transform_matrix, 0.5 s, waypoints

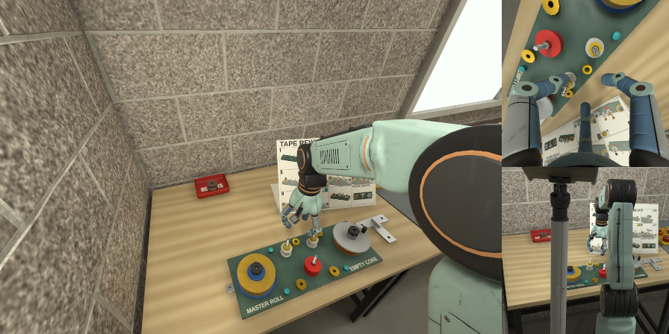R 454 22 106, -1 0 -100, 91 41 -1, 57, tips 0 -37 146, 31 18 146, -32 18 146. Base. Camera 66 205 619, 81 -5 -58, -6 -100 0
matrix: -0.406 0.914 -0.013 0.454 0.914 0.406 -0.004 0.022 0.002 -0.014 -1.000 0.106; gripper: 0.057; thumb: 0.000 -0.037 0.146; index: 0.031 0.018 0.146; middle: -0.032 0.018 0.146
base: 0.000 0.000 0.000

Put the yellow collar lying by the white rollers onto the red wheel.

matrix: -0.375 0.927 -0.007 0.459 0.927 0.375 -0.003 0.023 0.000 -0.007 -1.000 0.058; middle: -0.032 0.019 0.146
